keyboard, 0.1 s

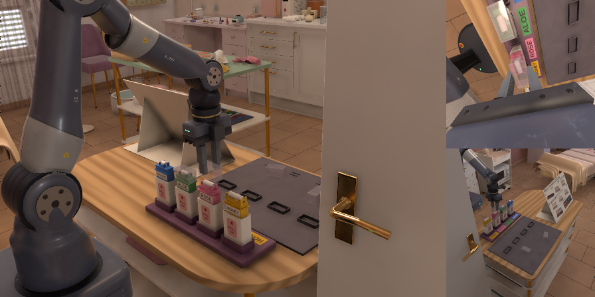R -54 449 989, 0 100 0, 75 0 67, 29. Base. Camera 647, -2 38 93, 100 5 0

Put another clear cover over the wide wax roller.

> a1 x29
